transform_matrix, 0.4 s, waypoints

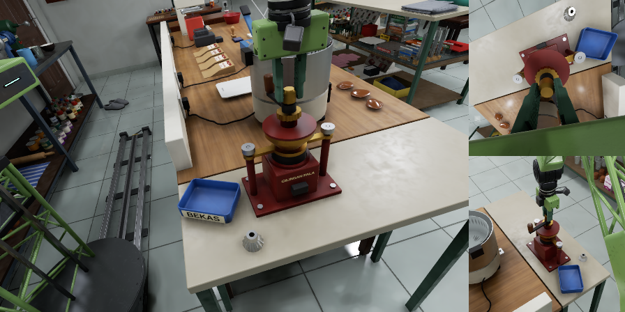R 862 -47 240, 0 0 -100, -99 -15 0, 26. Base. Camera 788 -480 461, -8 78 -62, 99 0 -13
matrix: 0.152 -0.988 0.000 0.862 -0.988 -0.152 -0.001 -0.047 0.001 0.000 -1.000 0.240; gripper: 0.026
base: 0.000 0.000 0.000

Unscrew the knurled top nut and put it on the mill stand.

matrix: 0.739 -0.674 0.001 0.862 -0.674 -0.739 0.000 -0.046 0.001 0.000 -1.000 0.240; gripper: 0.018
